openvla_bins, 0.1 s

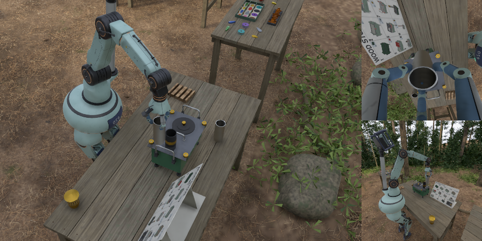R -97 10 1602, -5 71 70, -32 -68 66, 49, tips 0 -30 145, 30 17 146, -29 17 146. Base. Camera 1575, 5 -70 -71

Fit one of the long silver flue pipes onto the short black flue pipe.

139 112 131 127 124 124 62 128 128 128 128 128 128 128 128 128 128 128 128
